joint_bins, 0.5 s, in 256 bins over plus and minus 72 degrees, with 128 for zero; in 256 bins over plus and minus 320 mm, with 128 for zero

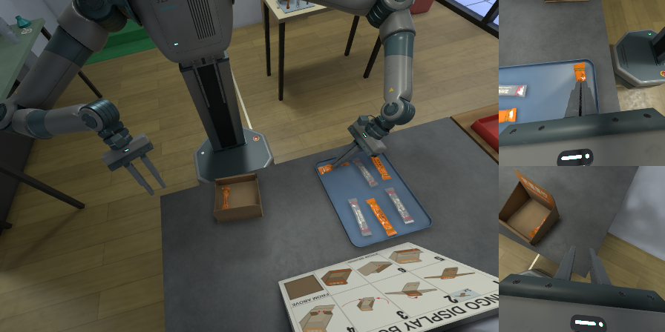R joints 44 58 -57 136 -134 81 49, 531 -245 152, 47 17 -86, 34 -94 0, 30. L joints 62 64 -90 84 -60 55 -87, 560 382 21, 3 -58 -82, -100 -5 0, 2. Torso joints 755. Base. Camera 929 30 763, -53 4 -85, 25 96 -11

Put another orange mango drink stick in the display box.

128 128 128 128 128 128 128 59 134 133 129 137 125 130 137 0 128 128 128 128
